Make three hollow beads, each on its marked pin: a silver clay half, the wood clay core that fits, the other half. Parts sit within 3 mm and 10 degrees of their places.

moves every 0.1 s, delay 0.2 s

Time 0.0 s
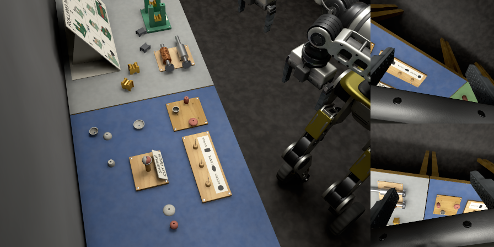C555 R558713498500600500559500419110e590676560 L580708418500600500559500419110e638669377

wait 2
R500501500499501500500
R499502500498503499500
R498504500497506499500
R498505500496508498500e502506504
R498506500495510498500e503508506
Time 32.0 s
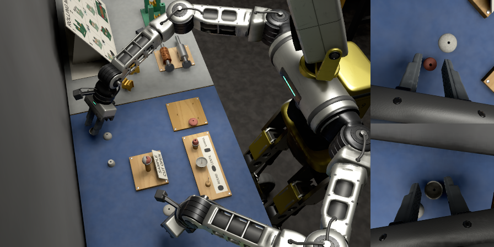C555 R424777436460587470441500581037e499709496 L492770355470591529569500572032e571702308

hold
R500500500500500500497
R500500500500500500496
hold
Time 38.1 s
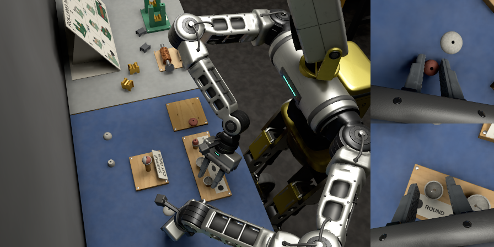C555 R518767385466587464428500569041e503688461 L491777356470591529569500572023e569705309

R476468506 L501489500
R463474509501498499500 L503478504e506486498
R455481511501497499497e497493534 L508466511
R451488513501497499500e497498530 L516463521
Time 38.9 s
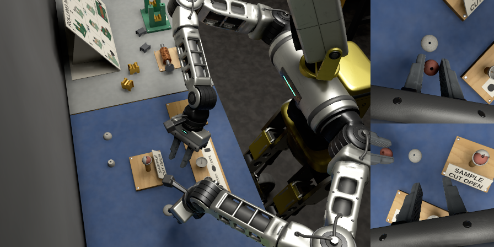C555 R490751392469588464424500565032e502683482 L500760366470591529569500572023e573696307

R449506513501496500500 L532502541
R449508513501496500500 L526506534
R450511513501497499500 L518507523
R452516512501497499500 L510505512
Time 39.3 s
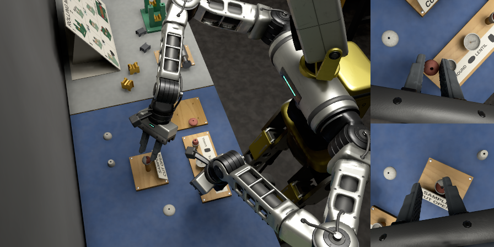C555 R466752399473589464421500561032e500690487 L515759385469591529569501572023e570694309

R454522511502496500500 L504503504
R460527509
R468532508501498500500
R479530505501498500500
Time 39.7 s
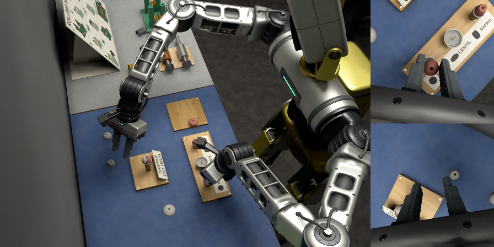C555 R449760403476590465418500557032e498700484 L518761388470591529569500572023e568694310

R490523503
R497513500
R499506500
hold
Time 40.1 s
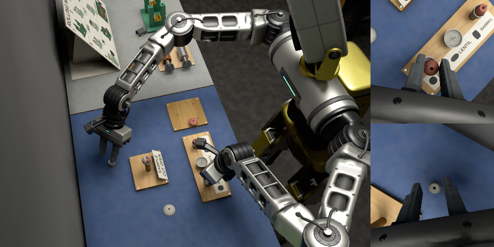C555 R441771405477591465417500556032e498707480 L517761388470591529569500572023e568694310

hold
hold
R501506500 L500502500
R501513499 L499504500
R501518499 L499506501
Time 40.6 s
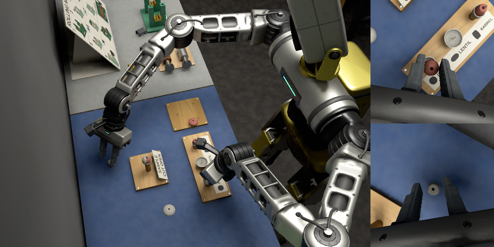C555 R441772405476591465417500556032e498707480 L517761388470591529569500572023e568694310

R500517499 L500508500
R500513499 L500511500
R500508500500500500497 L500513500
L500515500
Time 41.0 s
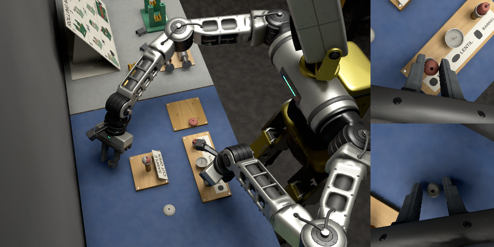C555 R441779405476591465417500556032e498711479 L517764388470591529569500572023e567696310

R500501501500500500497 L500514500
L500510500e497502502
R500501500500500500497e500497499 L500505500
L500502500
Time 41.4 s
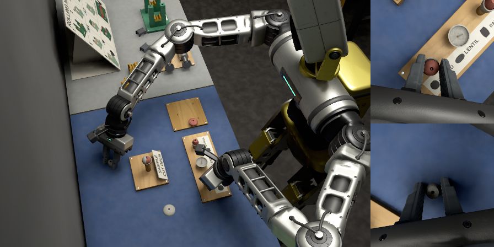C555 R441780405476591465417500556027e498712479 L517770388470591529569500572023e566699311

R500501500500500500497
hold
hold
R499501501500500500496 L500500500500500500513
